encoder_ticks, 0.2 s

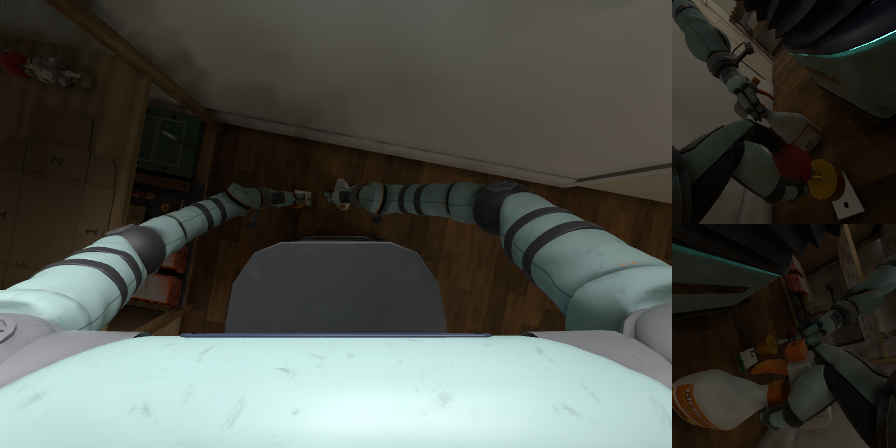R joints 55 20 -95 56 -52 -7 69, 374 -12 213, 31 3 -95, -11 99 0, 48, tips 13 9 104, 18 70 105, 3 70 105. L joints 37 29 -62 49 -51 28 39, 353 147 190, 8 -10 -99, -12 99 -11, 44, tips 13 -11 104, 18 -68 105, 4 -68 105. Torso joints 23. Base. Head 0 62. Camera 285 1 1035, -1 0 -100, 0 -100 0
2670,2275,964,2687,1453,1974,2830,48,13,9,104,18,70,105,3,70,105,2467,2375,1343,2601,1463,2363,2488,44,13,-11,104,18,-68,105,4,-68,105,23,0,0,2048,2048,2753

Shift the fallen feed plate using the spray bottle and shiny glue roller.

2658,2267,985,2669,1432,1989,2824,48,13,9,105,18,70,105,3,70,105,2467,2377,1342,2606,1463,2361,2491,29,16,-49,91,17,-44,100,5,-54,102,23,0,0,2048,2048,2753
